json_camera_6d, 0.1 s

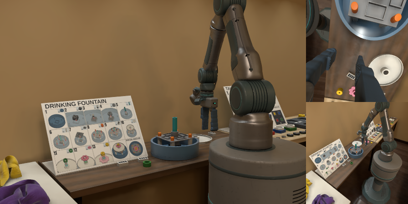R 254 122 1652, -1 99 14, -48 -13 87, 55. Base. Camera 470, -1 -99 -14
{"arm": {"position": [0.254, 0.122, 1.652], "rotation": [-0.879, 0.057, -0.473, -0.476, -0.127, 0.870], "gripper": 0.055}, "base": [0.000, 0.000, 0.000]}

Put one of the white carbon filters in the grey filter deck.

{"arm": {"position": [0.291, 0.136, 1.690], "rotation": [-0.928, 0.054, -0.370, -0.374, -0.134, 0.918], "gripper": 0.055}, "base": [0.000, 0.000, 0.000]}
